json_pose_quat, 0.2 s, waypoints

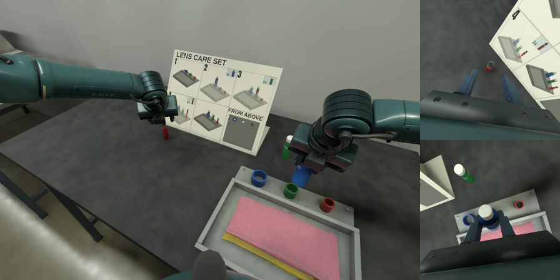R 434 -239 139, 34 -15 -93, -55 -83 -7, 34. L 655 161 121, 56 12 -82, 21 -98 0, 54. Base. Head 0 41. Camera 114 0 499, 75 0 -66, 0 -100 0
{"right": {"position": [0.434, -0.239, 0.139], "rotation": [0.022, 0.938, -0.290, 0.188], "gripper": 0.034}, "left": {"position": [0.655, 0.161, 0.121], "rotation": [0.031, -0.949, -0.101, -0.298], "gripper": 0.054}, "base": [0.000, 0.000, 0.000], "head": [-0.001, 0.716]}

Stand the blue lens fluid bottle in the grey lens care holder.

{"right": {"position": [0.449, -0.210, 0.148], "rotation": [0.045, 0.926, -0.270, 0.259], "gripper": 0.000}}
